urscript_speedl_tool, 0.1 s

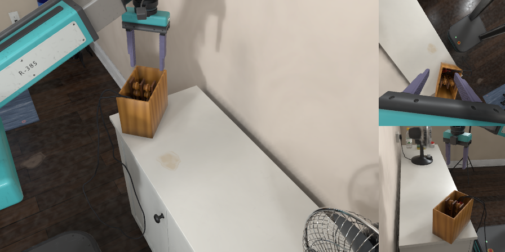R -123 584 891, -4 100 -6, -98 -3 17, 80. Camera 921, 1 69 72, 100 -1 0

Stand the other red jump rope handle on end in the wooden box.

halt
